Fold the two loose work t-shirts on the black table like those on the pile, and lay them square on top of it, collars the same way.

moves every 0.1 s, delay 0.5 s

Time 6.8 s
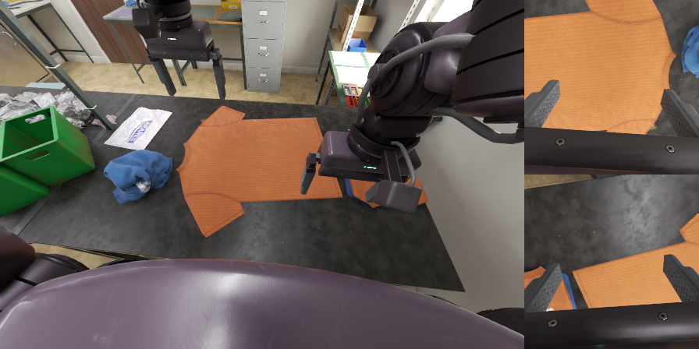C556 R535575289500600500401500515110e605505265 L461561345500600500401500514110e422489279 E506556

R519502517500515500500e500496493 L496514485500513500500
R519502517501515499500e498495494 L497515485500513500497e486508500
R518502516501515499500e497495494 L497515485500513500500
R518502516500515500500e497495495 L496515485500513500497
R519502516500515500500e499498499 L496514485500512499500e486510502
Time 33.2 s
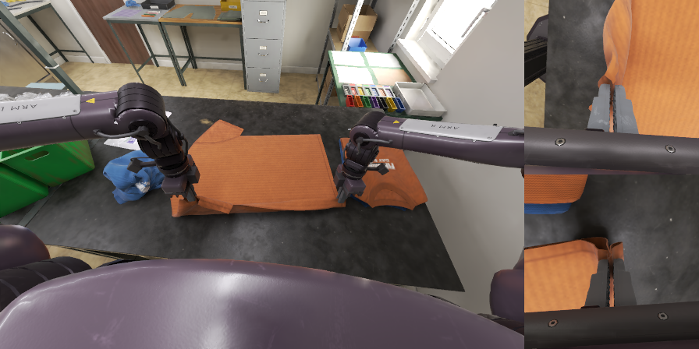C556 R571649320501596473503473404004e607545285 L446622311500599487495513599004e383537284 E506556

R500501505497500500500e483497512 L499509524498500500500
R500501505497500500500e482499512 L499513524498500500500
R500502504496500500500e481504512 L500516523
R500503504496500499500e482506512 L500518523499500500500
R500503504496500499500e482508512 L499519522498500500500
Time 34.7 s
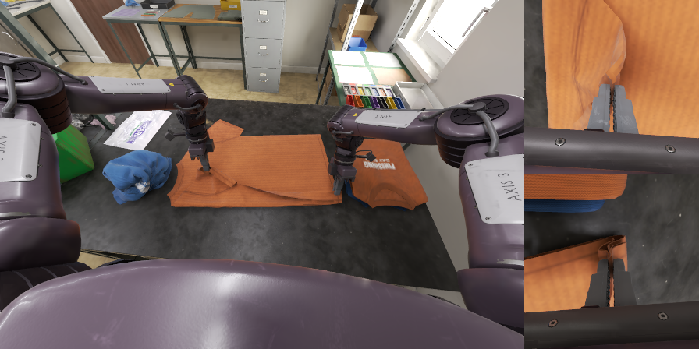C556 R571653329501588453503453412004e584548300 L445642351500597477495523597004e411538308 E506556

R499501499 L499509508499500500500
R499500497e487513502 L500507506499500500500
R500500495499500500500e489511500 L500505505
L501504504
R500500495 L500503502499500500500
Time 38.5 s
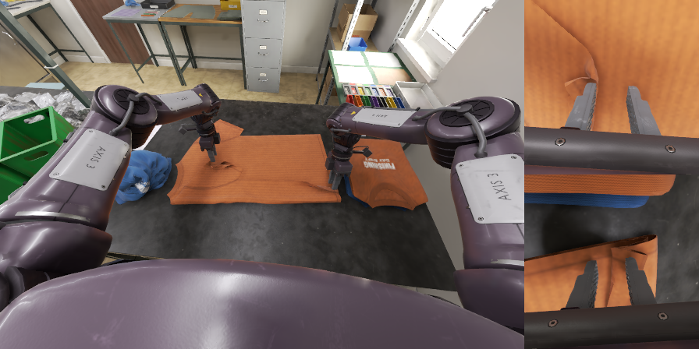C556 R571656340501594465503465406029e582550300 L444655376500599486497514599033e434554316 E506556

R500494509509500500500e511502494 L500485506506500500500
R500490508509500500500e511496494 L499483505506500500504
R499482508509500500500 L500480505505500500500
R499476508509500500504 L500477505505500500500
R500472508509500501500 L500476503505500500500
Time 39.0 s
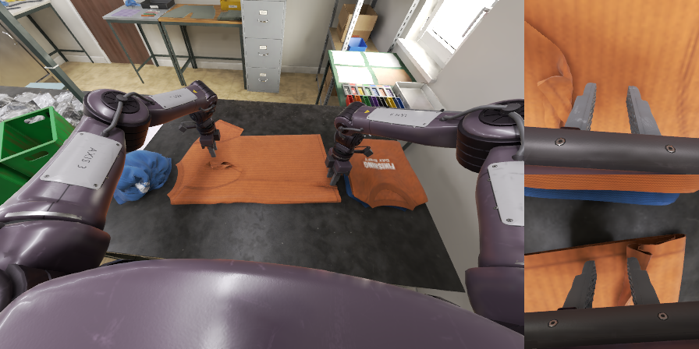C556 R570656346500599483504483401033e591548296 L444654383500600498496502600033e431555315 E506556

R500468508509500501505 L500474503505500500500
R500469506508500500500 L499474502505500501500
R500471505507500500500 L499476501504500500500
R500476504505500500500 L500481500503500500500
R499482503504500500500 L500486500502500500500
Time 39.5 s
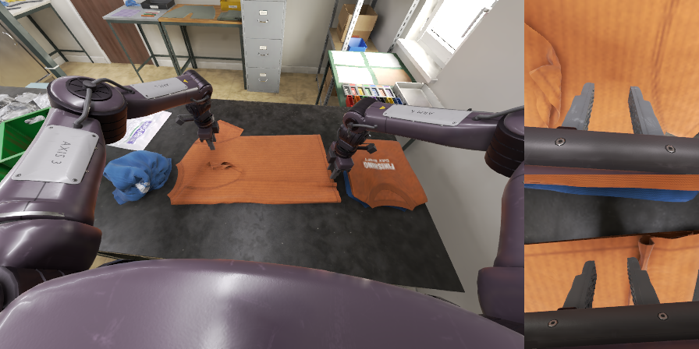C556 R570649352501600500504500400033e599544292 L444645387500600508496492600037e424548314 E506556

R499490502 L500493499
L500497499
hold
hold
hold
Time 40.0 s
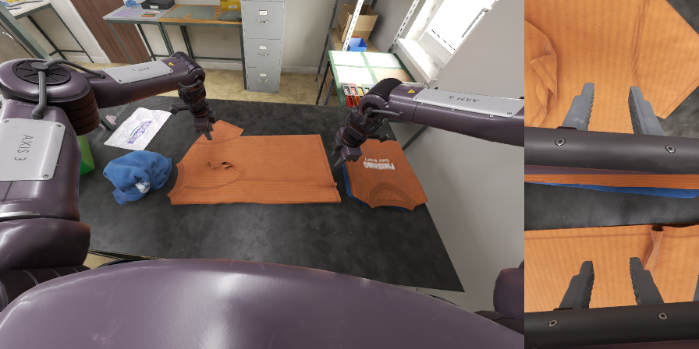C556 R570633356500599515504515401038e606537285 L444632389500599516497484599037e417541311 E506556

hold
hold
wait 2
B502500501
B508501502
B517502504
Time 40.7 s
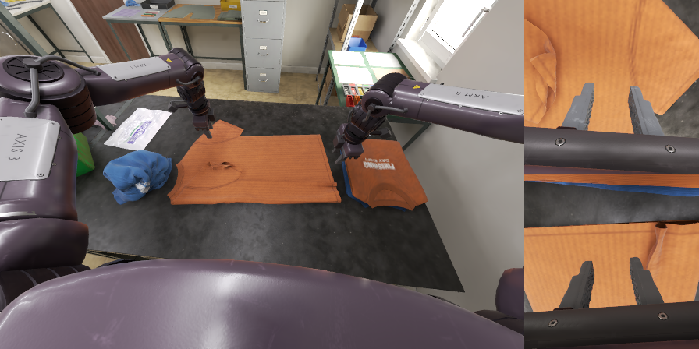C556 R570631357500599516504516401038e606537285 L444631389500599517496483599037e417540311 E506556

R500501501 B526503506
L499502503 B533503508
B537504509
B539504510
B539504510
B538504509
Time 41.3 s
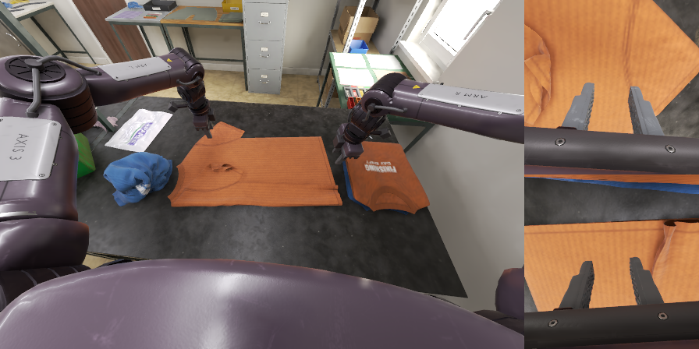C556 R570631358500599517504517401038e606537287 L444630390500599517496483598037e417541313 E506556

B534504508
B528503507
B521502505
L500498496 B512501503
hold
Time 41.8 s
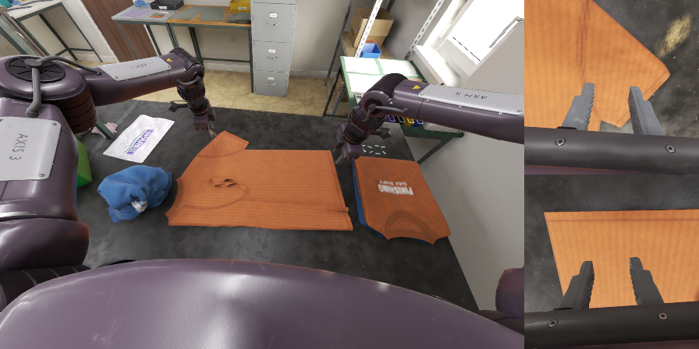C556 R570632356500599516504516401038e606537284 L444631389500599517497483599037e417540311 E506556

hold
hold
hold
hold
hold
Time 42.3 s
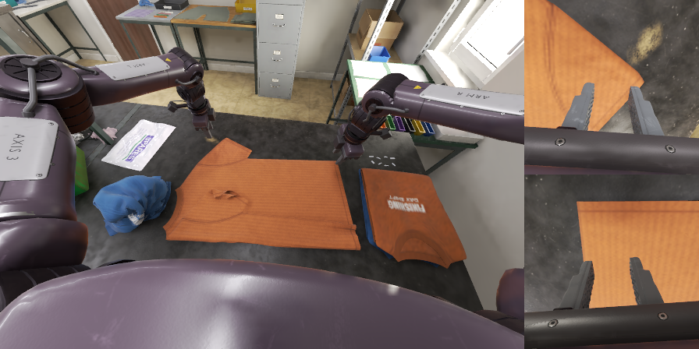C556 R570632355500599516504516401038e606537282 L444631388500599516497484599037e416540309 E506556

hold
hold
R500499498 L500499498501502501500
R501501500 L501501500501505502500
R502503501499500500500 L502503501501507502500
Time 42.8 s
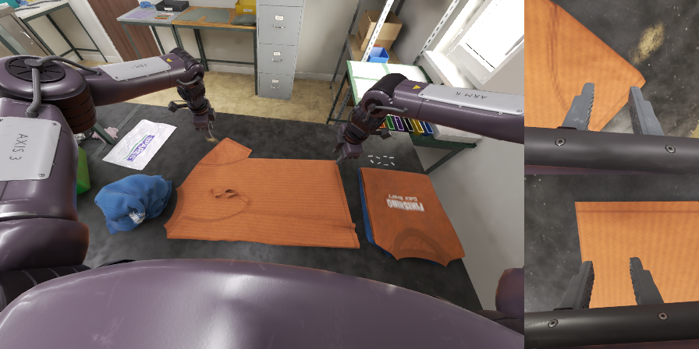C556 R570632357500599516504516401038e606537285 L444631390500599517496483599037e417540311 E506556

R503504502 L502504502502509503500
R502504502499501500500 L501504502502511504500
R503504502499501500500 L502504502502512504500
R503505502499501500500 L503504503503513504500
R504505503498501500500 L502506503503514505500
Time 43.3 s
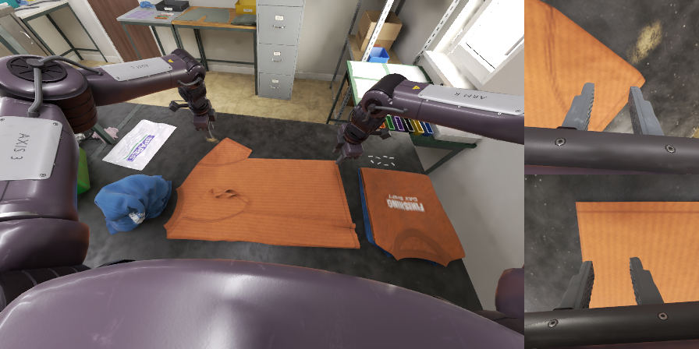C556 R570632357500599516504516401038e606537285 L444631390499598518502482598037e417540311 E506556

R504505503 L502506504503515505500
R504506503499500500500 L502505505503515505500
R504506503499501500500 L503505504503515505500
R503505503499501500497 L504505504503515505500
R503505503498501500500 L502505504503514506500
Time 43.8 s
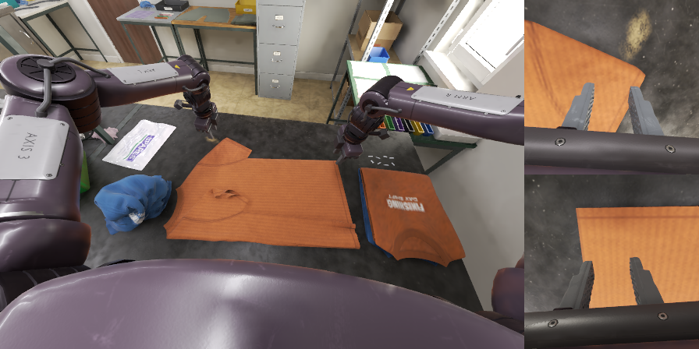C556 R572635359500599514502514401038e604538287 L445634392496597522525479595037e419541312 E506556

R504505503498501500497 L503505504503514505500e506509503
R504505503 L503506504503515505500e501511501
R503505503499501500500 L502506503503515505500e502512502
R504505503 L503505504503515505500
R504506503498500500500 L503505504503514505500
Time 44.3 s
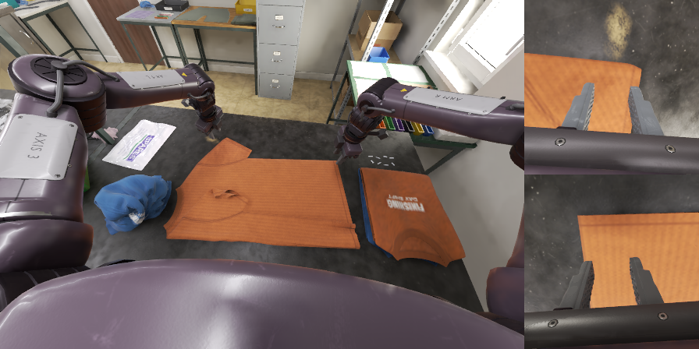C556 R574638361500599511501511401038e601540289 L447638396494596529553479582037e421541313 E506556

R504506503498500500500 L504505504503514505500
R503505503499501500500 L503506504503515505500e504509502
R503505503499501500500 L503505503503515505500e501510501
R504505502499501500500 L503505503503515505500e502509501
R504505502499501500500 L503505504503515505500e502510501
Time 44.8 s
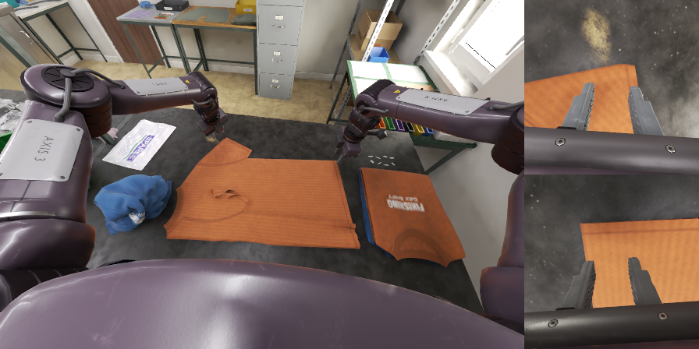C556 R577642364500600508499508400035e598543292 L449641399493593536576481563037e421544313 E506556

R504505503499501500500 L503505504503515505500e501512501
R504506503498501500500 L504505504503514505500e503509502
R504506503 L504506504503514505500
R503505503499500500500 L504504504503514505500
R503504502499501500497 L503504503503513504500
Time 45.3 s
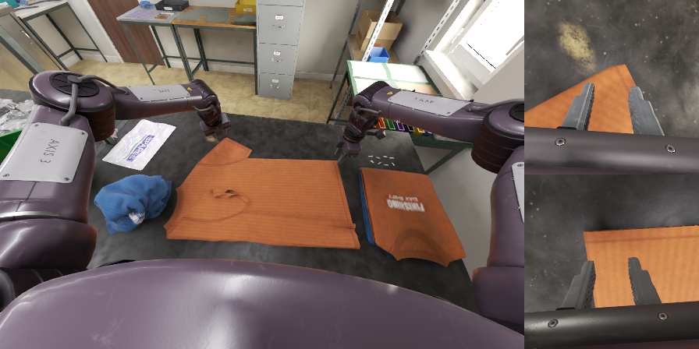C556 R579645366500600505498505400035e594545294 L451645401495591542592487538037e421547313 E506556

R503503500499501500500 L502503502502511503500e502512500
R502502500 L501503501502509503500
R501502500499500500500 L501502501502507503500e502510500
R501502500 L502501501501506502500
hold
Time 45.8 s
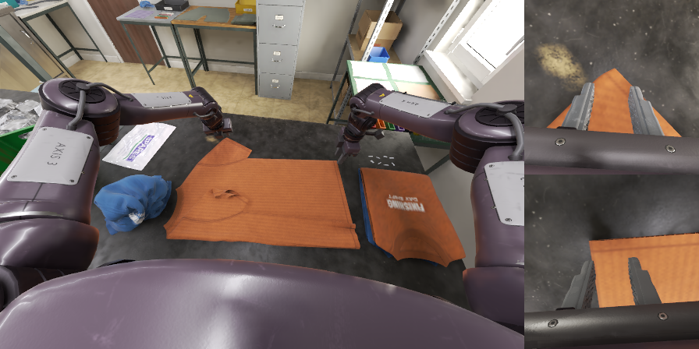C556 R581649369500600502497502400035e589549297 L453648404499588548599495511037e421550313 E506556

hold
hold
hold
hold
hold
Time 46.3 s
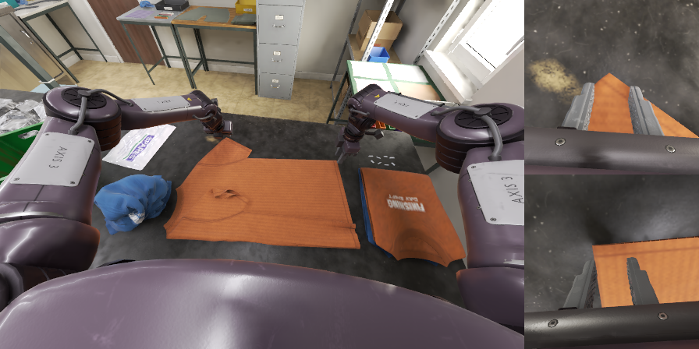C556 R582650370500600500496500400032e585551299 L454650406502587550600500496037e420553312 E506556

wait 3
R499499497
hold
R500499497
hold
R500500498 L500500498
R499503498 L500503498
R498507497 L500506498
